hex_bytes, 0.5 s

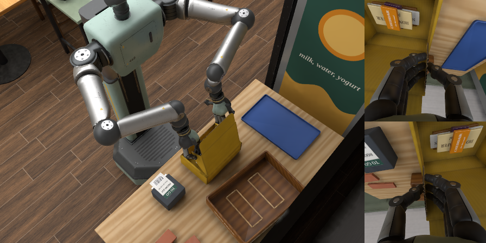R -12 1450 696, 31 90 -31, 74 -2 67, 0, tips 0 -9 144, 23 6 146, 0 6 146, -23 6 146. L 144 1444 857, 32 89 -32, 65 3 76, 0, tips 0 11 145, 23 -5 145, 0 -4 146, -23 -4 146. Base. Camera 1646, -4 85 52, 100 5 0

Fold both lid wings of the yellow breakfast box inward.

A537E28DC7CE4A489AFFF800800800800800800800800800800808810A4E8168E383C4AE75FFFF80080080080080E7FE8008008008007F3809800800800
